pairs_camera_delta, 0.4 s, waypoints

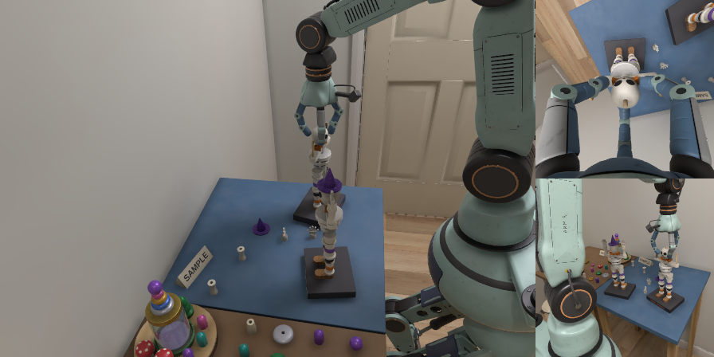R 133 -115 975, 10 81 58, -87 35 -34, 50, tips 0 -33 146, 29 16 146, -28 16 146. Base. Camera 1549, -8 -81 -59

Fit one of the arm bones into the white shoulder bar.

position x=-1 y=-7 z=-5 grip=+2 thumb thumb_x=+0 thumb_y=+0 thumb_z=+0 index index_x=+1 index_y=+1 index_z=+0 middle middle_x=-2 middle_y=+1 middle_z=+0
